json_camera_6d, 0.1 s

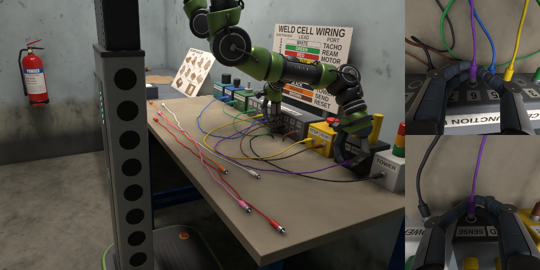R 431 74 898, -2 93 37, -49 -33 81, 7, tips 0 -14 144, 12 10 146, -12 10 146. L 268 -62 1235, -6 90 44, -37 -43 83, 8, tips 0 14 144, 12 -11 146, -12 -11 146. Base. Camera 436, 2 -93 -37
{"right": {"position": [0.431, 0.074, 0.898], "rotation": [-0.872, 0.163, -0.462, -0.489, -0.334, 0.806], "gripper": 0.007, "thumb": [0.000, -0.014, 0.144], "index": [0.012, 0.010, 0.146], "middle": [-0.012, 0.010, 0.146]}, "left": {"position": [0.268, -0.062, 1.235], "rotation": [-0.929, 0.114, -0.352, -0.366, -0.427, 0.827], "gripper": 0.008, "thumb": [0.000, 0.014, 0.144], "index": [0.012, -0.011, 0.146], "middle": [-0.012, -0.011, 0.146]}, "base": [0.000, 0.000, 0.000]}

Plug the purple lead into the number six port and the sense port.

{"right": {"position": [0.436, 0.073, 0.900], "rotation": [-0.872, 0.165, -0.461, -0.489, -0.333, 0.806], "gripper": 0.000, "thumb": [0.000, 0.013, 0.130], "index": [0.012, -0.013, 0.134], "middle": [-0.012, -0.012, 0.134]}, "left": {"position": [0.273, -0.063, 1.237], "rotation": [-0.929, 0.115, -0.353, -0.367, -0.426, 0.827], "gripper": 0.000, "thumb": [0.000, -0.010, 0.131], "index": [0.012, 0.010, 0.135], "middle": [-0.012, 0.009, 0.136]}, "base": [0.000, 0.000, 0.000]}
